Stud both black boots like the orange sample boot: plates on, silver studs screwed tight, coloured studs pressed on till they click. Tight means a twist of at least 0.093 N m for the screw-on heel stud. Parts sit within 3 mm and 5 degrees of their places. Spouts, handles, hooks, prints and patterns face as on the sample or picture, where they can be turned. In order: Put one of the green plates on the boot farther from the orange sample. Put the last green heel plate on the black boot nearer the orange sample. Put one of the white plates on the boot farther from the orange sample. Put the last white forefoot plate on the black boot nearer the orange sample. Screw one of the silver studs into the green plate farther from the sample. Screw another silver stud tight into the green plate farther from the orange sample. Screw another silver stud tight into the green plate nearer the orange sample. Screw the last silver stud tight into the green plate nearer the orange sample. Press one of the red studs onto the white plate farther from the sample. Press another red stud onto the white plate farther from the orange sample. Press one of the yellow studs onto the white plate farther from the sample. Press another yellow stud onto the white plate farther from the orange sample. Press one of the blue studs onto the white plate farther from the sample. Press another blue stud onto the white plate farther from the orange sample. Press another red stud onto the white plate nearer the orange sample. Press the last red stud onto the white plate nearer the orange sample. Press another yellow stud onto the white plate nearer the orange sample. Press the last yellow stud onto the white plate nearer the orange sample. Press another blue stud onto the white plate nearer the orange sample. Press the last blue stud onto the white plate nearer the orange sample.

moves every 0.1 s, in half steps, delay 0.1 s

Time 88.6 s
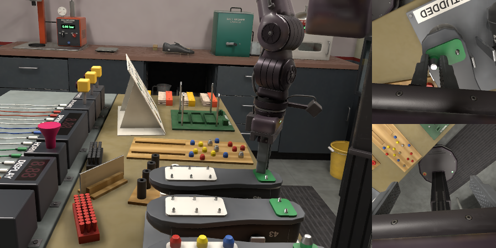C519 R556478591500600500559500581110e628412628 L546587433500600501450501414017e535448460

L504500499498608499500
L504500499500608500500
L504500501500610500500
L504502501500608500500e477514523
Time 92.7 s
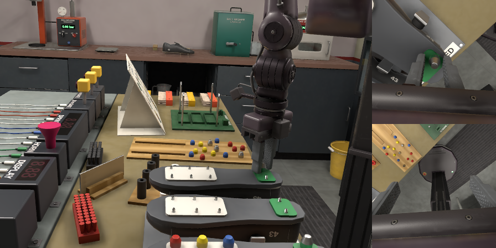C519 R556478591500600500559500581110e628412628 L546587433500600500570500571027e549443450

L504500501500392500500
L504500499500392500500
L504502499500392500500
L504502501500400500500
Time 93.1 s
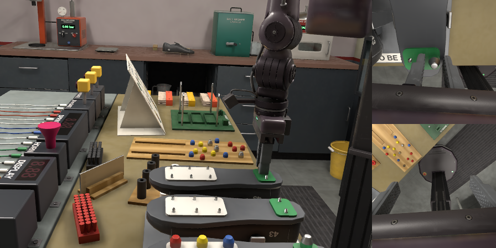C519 R557478591500600500559500581110e628412628 L546587433500600500494500600027e554442447

L504500499500438500500
L504500499
L504502501500498500500
L504502501500500500473
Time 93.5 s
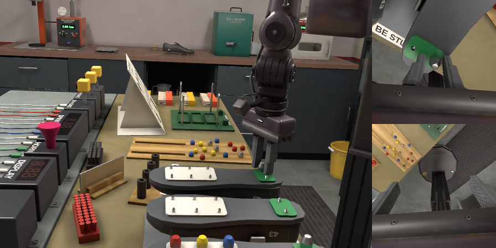C519 R557478591500600500559500581110e628412628 L546587433500600500448500585027e557442446

hold
hold
hold
hold
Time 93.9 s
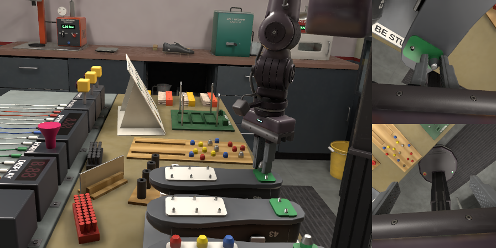C519 R556478591500600500559500581110e628412628 L546587433500600500448500585017e557442446

hold
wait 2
L506500500500548500500
L506500500500594500500
L506500500500608500500
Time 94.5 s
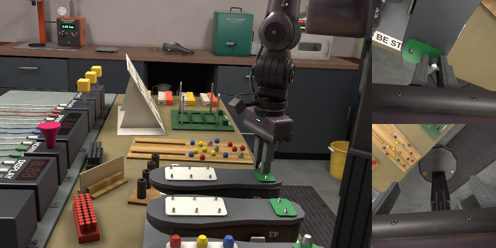C519 R556478591500600500559500581110e628412628 L546587433500600500471500596016e556442446

L506500500500608500500
L506500500500608500500
L506500500500608500500
L507500498500610500500
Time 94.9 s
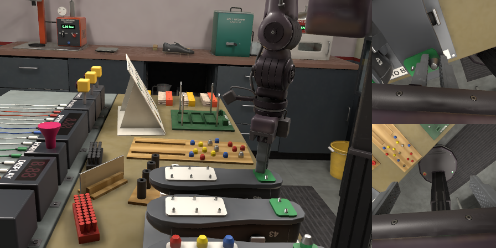C519 R556478591500600500559500581110e628412628 L546587433500600500551500586016e551442449

L507500498500608500500
L505500497500608500500
L505500497500610500500e473512516
L505500497499610502500
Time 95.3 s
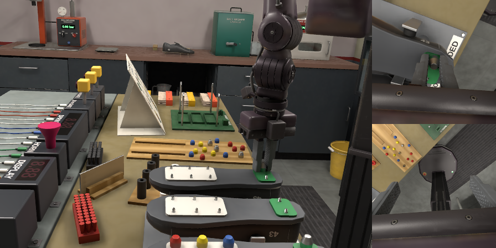C519 R556478591500600500559500581110e628412628 L546587433500600501598500520016e547443452

L505500497499608502500
L505500497498608501500
L505500497498608501500
L505500497500608500500
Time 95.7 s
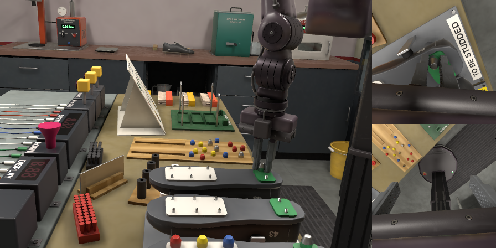C519 R556478591500600500559500581110e628412628 L546587433500600500581500441016e542445455

L504500499500610500500
L504500499499610502500
L504500499499608502500
L504500499500608500500
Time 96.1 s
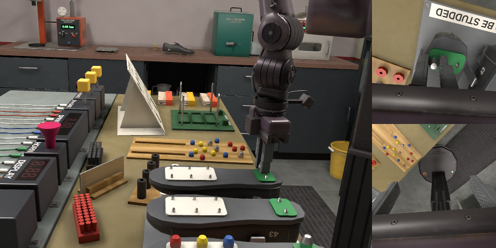C519 R556478591500600500559500581110e628412628 L546587433500600500510500400016e538446458

L504500499500608500500
L504500499499608502500e479514517
L504500499499608502500
L504500499500608500500
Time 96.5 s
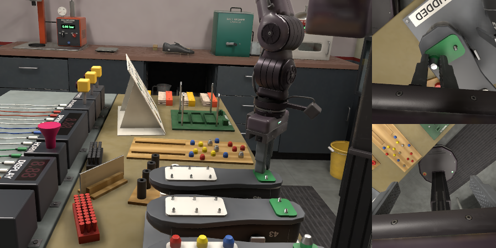C519 R556478591500600500559500581110e628412628 L546587433499600501433500426016e534448461

L504500499498608499500
L504500499498610499500
L504500499500610500500
L504500499500608500500
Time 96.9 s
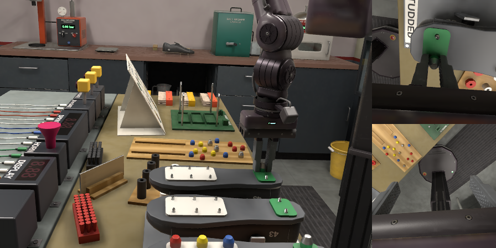C519 R556478591500600500559500581110e628412628 L546587433500600500400500500016e530451464

L504500499500600500500e482516520
L504500499500562500500
hold
hold
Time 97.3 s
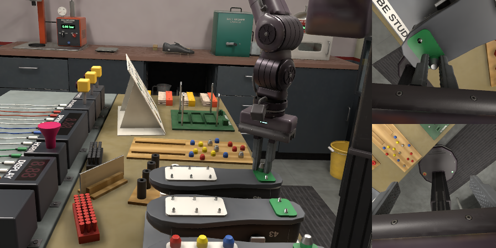C519 R556478591500600500559500581110e628413628 L546587433500600500417500555016e527454468

hold
L506500502499502502511
hold
L506500502500500500500
hold
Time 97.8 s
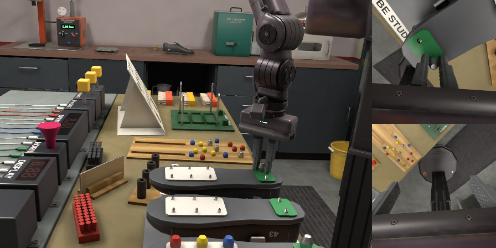C519 R556478591500600500559500581110e628413628 L546587433500600500417500556016e527454468

hold
hold
L504502501500476500500
L502502499500432500500
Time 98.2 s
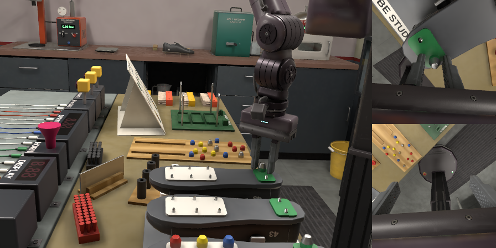C519 R557478591500600500559500581110e628413628 L546587433500600500417500556027e527454468

L504500499502402501500
L504500499502392501500
L506500502500392500500
L504500501500392500500
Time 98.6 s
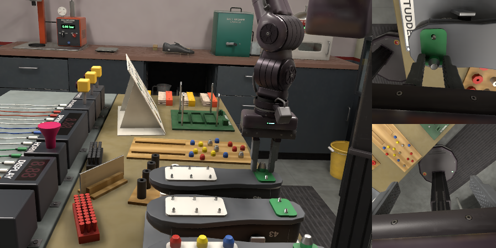C519 R556478591500600500559500581110e628413628 L546587433500600501400500493027e531451464

L504500501500392500500e511492488
L504500501500392500500
L504500501500392500500
L504502501500392500500
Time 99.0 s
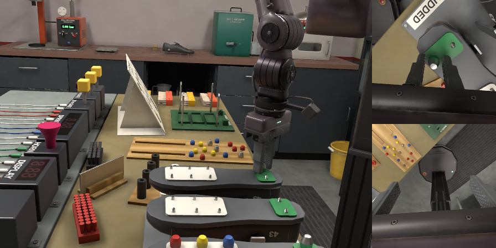C519 R557478591500600500559500581110e628412628 L546587433500600500438500421027e534448461

L506502500500392500500
L506500500500392500500
L504500501500392500500
L504500501500392500500
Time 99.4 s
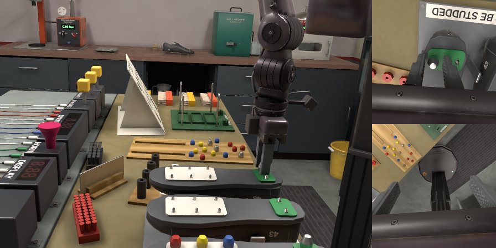C519 R557478591500600500559500581110e628412628 L546587433500600500517500402027e538446458

L504502501500392500500
L504502501500392500500
L504500499500392500500
L504500499500392500500e511500490
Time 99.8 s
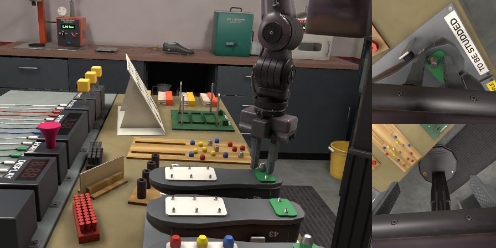C519 R556478591500600500559500581110e628412628 L546587433500600500585500447027e542444455

L506502502500392500500
L506502502500392500500
L504500501500394500500
L504500499500394500500
